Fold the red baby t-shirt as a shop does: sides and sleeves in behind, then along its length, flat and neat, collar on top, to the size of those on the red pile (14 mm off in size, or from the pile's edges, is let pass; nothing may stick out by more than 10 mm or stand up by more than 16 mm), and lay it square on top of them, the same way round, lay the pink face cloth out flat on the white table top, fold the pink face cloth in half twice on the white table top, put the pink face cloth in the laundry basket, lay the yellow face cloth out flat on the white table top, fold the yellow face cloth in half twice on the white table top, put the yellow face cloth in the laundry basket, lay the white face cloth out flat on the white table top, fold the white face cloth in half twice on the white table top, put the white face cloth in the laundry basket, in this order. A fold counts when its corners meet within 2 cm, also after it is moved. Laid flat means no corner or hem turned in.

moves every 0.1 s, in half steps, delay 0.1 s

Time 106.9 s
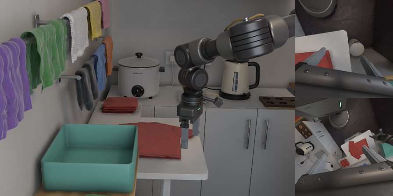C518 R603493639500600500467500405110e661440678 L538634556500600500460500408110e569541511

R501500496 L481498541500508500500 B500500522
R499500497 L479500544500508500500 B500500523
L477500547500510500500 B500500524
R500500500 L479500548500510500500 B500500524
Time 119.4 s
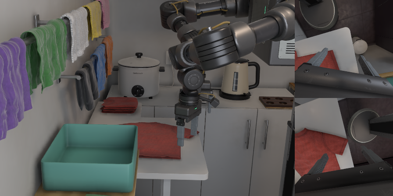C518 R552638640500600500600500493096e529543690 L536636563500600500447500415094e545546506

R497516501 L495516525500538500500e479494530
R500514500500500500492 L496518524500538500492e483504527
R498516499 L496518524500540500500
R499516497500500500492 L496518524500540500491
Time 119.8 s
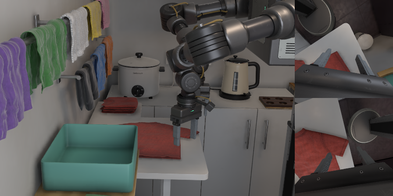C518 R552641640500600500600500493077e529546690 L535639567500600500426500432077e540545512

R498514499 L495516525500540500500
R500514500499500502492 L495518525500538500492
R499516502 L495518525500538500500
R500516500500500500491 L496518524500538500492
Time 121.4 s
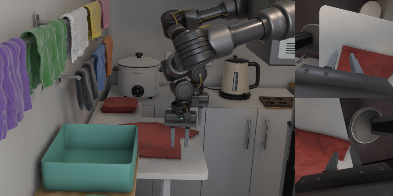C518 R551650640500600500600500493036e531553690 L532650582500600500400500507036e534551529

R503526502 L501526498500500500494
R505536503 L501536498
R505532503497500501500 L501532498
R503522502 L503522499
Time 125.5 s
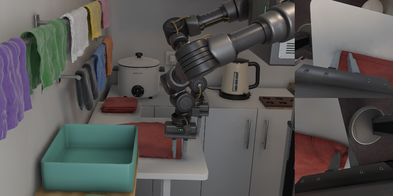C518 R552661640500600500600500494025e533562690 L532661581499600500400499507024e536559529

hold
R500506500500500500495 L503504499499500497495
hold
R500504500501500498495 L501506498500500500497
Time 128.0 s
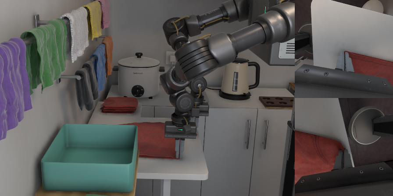C518 R552661640500600500600500494004e533562690 L532661581500600500400500507002e536559530

R500506500 L500504500
hold
hold
R499504502 L501506498
hold
hold
R500506500
L500504500
hold
L500506500
R499504502
hold
hold
hold
R500506500
L501504498
hold
L500506500
R499504502
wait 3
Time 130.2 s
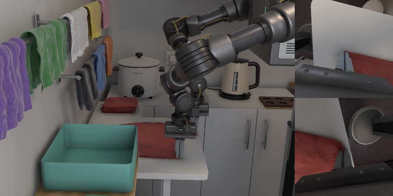C518 R552661640500600500600500494004e533562690 L532661581500600500400500507002e536559530

R500506500
L501504498
hold
L500506500
R499504502
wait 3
R500506500
L501504498
hold
L500506500
R499504502
hold
hold
R502500501 L503502499
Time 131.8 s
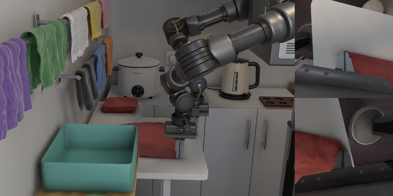C518 R552661640500600500600500494004e533562690 L532661581500600500400500507002e536559530

R502494501 L506498499
R503490499 L506494499
R506488499 L507492500
R516490499 L516492499
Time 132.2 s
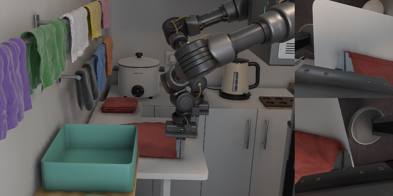C518 R552659641500600500600500494004e533561690 L532660581500600500400500507002e536559529

R523492499 L523494499
R528494498 L528498498
R528494498 L528498498
R528494498 L529498496
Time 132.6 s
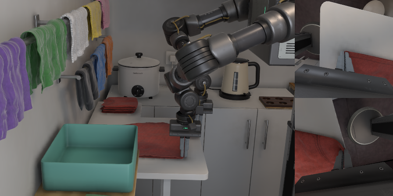C518 R557658640500600500600500494004e533561690 L537659581500600500400500507002e536559528

R528494498 L528498498
R530496499 L530498499
R530496499 L530498499
R530494499 L528498498
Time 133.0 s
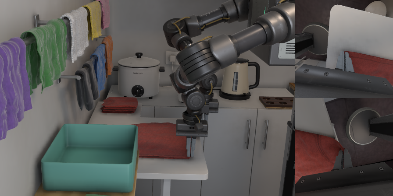C518 R562657640500600500600500494004e534562687 L542659581500600500400500507002e537560527

R528494498 L528498498
R528494498 L528498498
R528494498 L530498499
R527494499 L530498499
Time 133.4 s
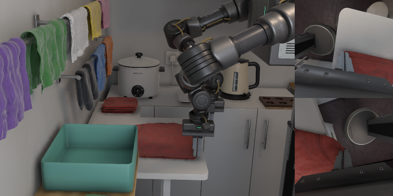C518 R568656639500600500600500494004e534564685 L548658580500600500400500507002e538561527

R527496499 L527498499
R520496499 L518498498
hold
R500500500
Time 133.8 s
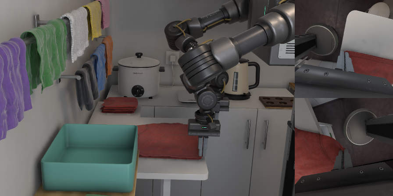C518 R572655639500600500600500494004e535565682 L553658580500600500400500507002e538563527

hold
hold
hold
hold
R490480500499502497500e487464498 L497492501501500496500
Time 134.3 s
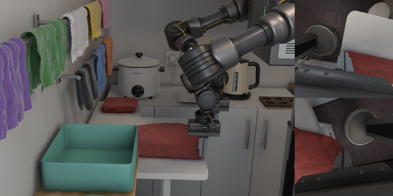C518 R572655639500600500600500494004e535565682 L552658580500600500400500507002e538563527

R480460501497502493500e475430505 L492484502500500493500
R470448501498502489500 L487480501500500490500
R466452503499500487500 L487482501500500490500e489476505
R461456504500500490500 L486484503498500489500
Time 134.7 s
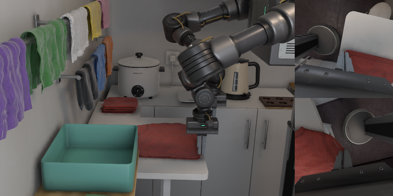C518 R569649639504600499600496493004e531555683 L551656580504600500400504507002e537560526

R458462505500500490500 L486484503498500489500
R453468504500500490500 L484486501498500489500
R452474503498500489500 L483488500500500490500
R450478502498500489500 L480492501501500488500
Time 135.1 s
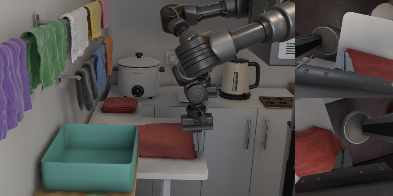C518 R561641640511599499599489493004e529547690 L548652580511599499401511507002e535556527

R448484505498500489500 L479494502501500488500
R448490505500500490500 L479494502498500489500
R447496507500500490500 L479496502498500489500
R446502504500500490500 L479498502500500490500
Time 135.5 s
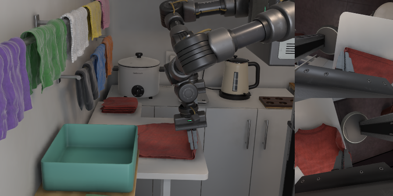C518 R551638641518598498598482493004e529543696 L544651580519598499402519506002e534554528

R446506504500500490500 L480502501500500490500
R449512503500500490500e501498496 L480504501500500490500
R451518505500500490500 L480506501498500489500
R452524506500500490500 L482508502498500489500
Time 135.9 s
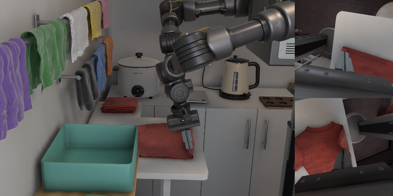C518 R540639642525597498596474493004e528542696 L540651581525597498403525506002e533554531

R454528502498500489500 L483510503500500490500
R459532503498500489500 L483510503500500490500
R462536503500500490500 L484512501500500490500
R467540502500500490500 L486514500498500489500
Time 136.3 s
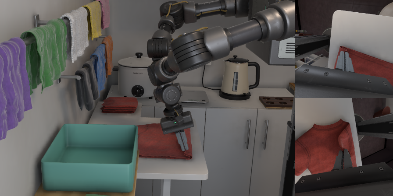C518 R531644643533594497594467493004e529545692 L537653581532595498406532506002e532554535

R471546504500500490500 L487516501500500490500
R476550503500500490500 L489518502500500490500
R480548501498500492500 L492518502500500490500
R488530499 L496512499
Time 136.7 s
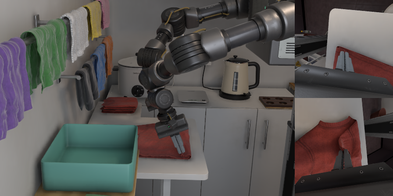C518 R525653643540592497591460494004e531552683 L534656581539592497408539506002e532557541

hold
R499500502
R502500501
L500500500498500499500
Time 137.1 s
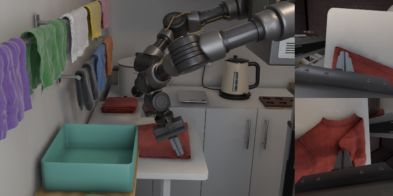C518 R524656643542591496591458494004e532555679 L533658581542591497409542506002e531558543

hold
L500500500
hold
hold
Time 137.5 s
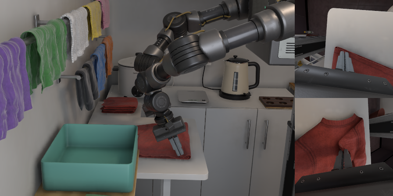C518 R524657643542591496591458494004e532555679 L533658581542591496410542506002e531558544

R502500501501500498506 L500498500500500500510
L500498500500500500507
R500500500
hold
